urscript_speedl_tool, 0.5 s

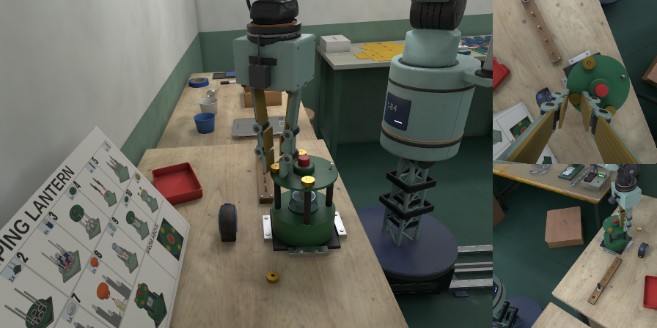R 40 348 617, 0 100 0, 84 0 -54, 27. Base. Camera 525, -3 49 87, 100 6 0

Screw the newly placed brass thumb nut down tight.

speedl(in_tool([0.001, -0.001, -0.037, 0.00, 0.00, -0.07]), a=5)
rq_move(203)
set_base([0.000, 0.000, 0.000])
